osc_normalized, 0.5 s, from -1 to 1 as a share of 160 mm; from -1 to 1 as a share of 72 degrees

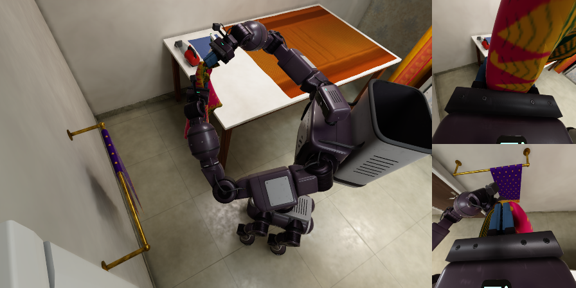R 617 -5 1592, 57 71 -42, 78 -62 0, 2. L 647 -7 1459, 18 -98 -9, -98 -18 -1, 44. Camera 383 812 2215, 11 -57 -81, -96 -28 7

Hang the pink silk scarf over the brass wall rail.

[0.000, 0.000, 0.000, 0.000, 0.000, 0.000, 0.95, 0.000, 0.000, 0.000, 0.000, 0.000, 0.000, 0.54]
